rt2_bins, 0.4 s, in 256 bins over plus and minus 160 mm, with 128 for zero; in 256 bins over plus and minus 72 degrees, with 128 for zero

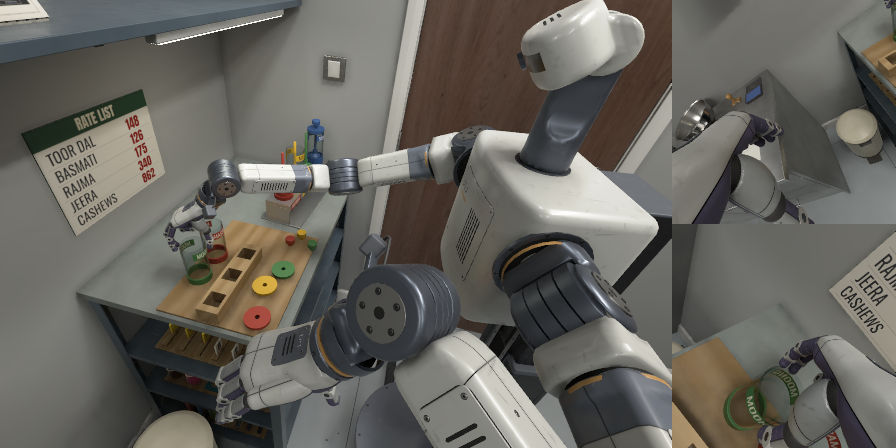R 746 -136 980, 0 0 -100, 98 19 0, 72, tips 15 4 124, 23 90 125, 6 91 126, -10 40 66, -22 39 60. L 400 310 1185, 0 0 -100, -100 0 0, 96, tips 15 12 123, 21 -106 124, 4 -106 125, -13 -107 122, -28 -104 102. Base. Camera 350 499 1589, 2 -79 -61, -99 -9 7

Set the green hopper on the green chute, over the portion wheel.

0 128 128 126 128 128 128 103 128 132 128 128 122 128 128 124 128 128 128 128 128 128 128 128 128 128 128 128 128 0 128 128 128 128 128 128 128 128 128 128 128 128 128 128 128 128 128 128
